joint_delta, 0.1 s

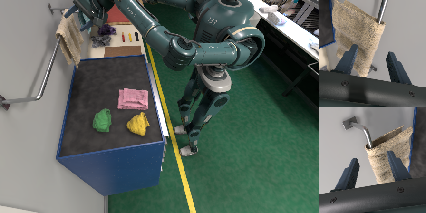R joints 89 34 -56 79 -121 69 122, 688 -186 1331, 81 24 -54, -55 0 -83, 55. L joints 102 19 -77 72 61 -64 -39, 685 35 1335, 80 -25 -54, 56 1 83, 55. Torso joints 502. Base. Camera 494 732 1639, -15 -60 -79, -98 18 4

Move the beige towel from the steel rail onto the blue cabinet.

R514454487427494500485500 L498474502428520502457500 B500500500
